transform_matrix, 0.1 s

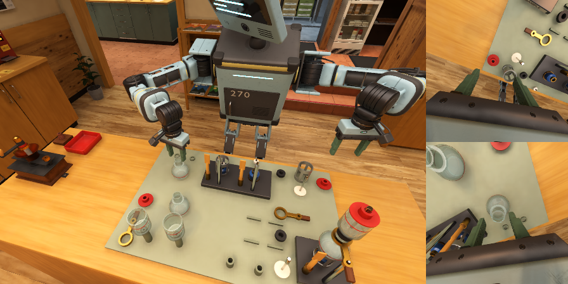R 482 -248 142, 1 0 -100, -26 -97 -1, 51. L 417 357 240, 1 0 -100, 18 -98 0, 74. Base. Camera 1006 38 750, -71 -18 -68, -24 97 -1
right matrix: 0.965 -0.262 0.009 0.482 -0.262 -0.965 0.004 -0.248 0.008 -0.006 -1.000 0.142; gripper: 0.051
left matrix: 0.983 0.182 0.007 0.417 0.182 -0.983 -0.002 0.357 0.006 0.003 -1.000 0.240; gripper: 0.074
base: 0.000 0.000 0.000

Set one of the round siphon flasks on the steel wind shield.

right matrix: 0.965 -0.262 0.010 0.480 -0.262 -0.965 0.004 -0.249 0.008 -0.006 -1.000 0.132
